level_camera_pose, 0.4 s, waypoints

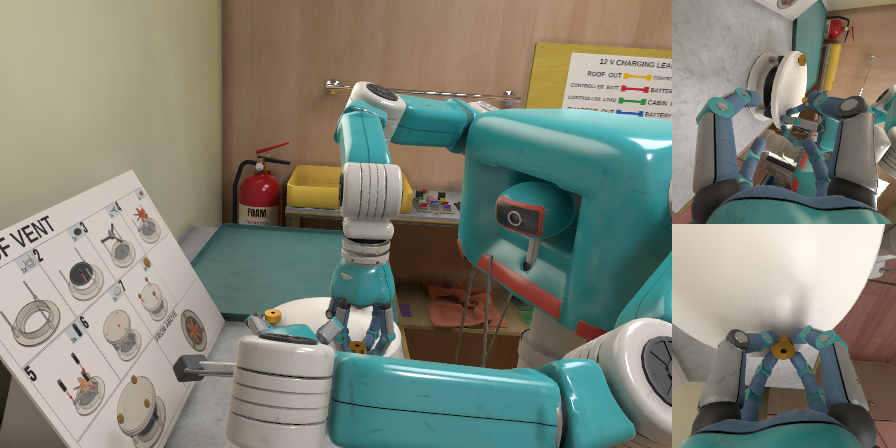R 51 354 610, 0 100 0, 77 0 -64, 24, tips 0 -18 122, 19 0 123, 0 20 123, -19 0 123. L -27 308 494, -1 45 89, -71 -63 31, 69, tips 0 42 123, 41 0 123, 0 -41 123, -42 0 123. Base. Camera 454, 2 29 96, 100 -6 0
R513588403500600500577500436024t500500500i500500500m500500500r500500500 L493577374499545589429437531069t500500500i500500500m500500500r500500500 B500500500

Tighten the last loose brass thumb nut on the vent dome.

R513589402501600500577499436045t500485501i507500500m500507500r492500500 L493577373499545590429437531069
